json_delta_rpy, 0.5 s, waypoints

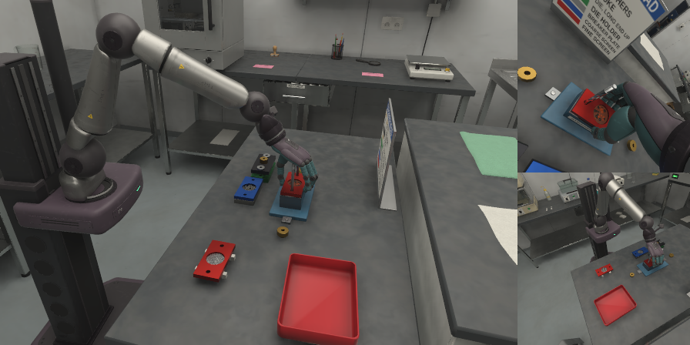R 636 51 60, 0 -6 -100, 100 -8 0, 50, tips 15 14 124, 21 80 125, 4 79 125, -13 78 122, -27 89 109. Base. Camera 647 -813 573, -11 87 -49, 99 13 1

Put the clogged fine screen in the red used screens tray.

{"arm": {"position": {"x": 0.2, "y": 0.5, "z": 26.6}, "rotation": {"roll": 0.1, "pitch": -0.1, "yaw": -0.1}, "grip": 0.37, "thumb": {"thumb_x": 2.9, "thumb_y": 37.6, "thumb_z": -11.0}, "index": {"index_x": -0.1, "index_y": -21.0, "index_z": -4.1}, "middle": {"middle_x": 0.7, "middle_y": -13.0, "middle_z": -2.9}, "ring": {"ring_x": 0.9, "ring_y": -5.6, "ring_z": -0.8}, "little": {"little_x": 0.1, "little_y": -5.1, "little_z": 0.1}}, "base": {"forward": -0.1, "left": -0.1, "turn_left": 0.0}}
